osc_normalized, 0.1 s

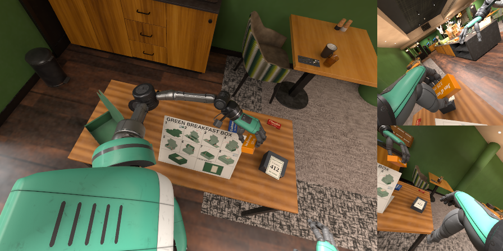R 552 -182 360, 20 38 -90, 68 61 41, 96, tips 15 -9 124, 21 103 125, 4 102 125, -12 103 122, -28 102 104. L 518 184 365, 22 -39 -90, -68 60 -43, 41, tips 15 -18 124, 21 -74 125, 4 -75 125, -12 -74 122, -27 -71 110. Base. Camera 124 -33 1065, 21 44 -87, 96 -28 9

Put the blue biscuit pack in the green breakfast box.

[0.000, 0.000, 0.000, 0.000, 0.000, 0.000, -1.00, 0.000, 0.000, 0.000, 0.000, 0.000, 0.000, 0.000, 0.000, 0.000, 0.000, 0.000, 0.000, 0.000, 0.000, 0.000, 0.000, 0.000, 0.000, 0.000, 0.000, 0.000, 0.45, 0.000, 0.000, 0.000, 0.000, 0.000, 0.000, 0.000, 0.000, 0.000, 0.000, 0.000, 0.000, 0.000, 0.000, 0.000, 0.020, -0.026, 0.047]
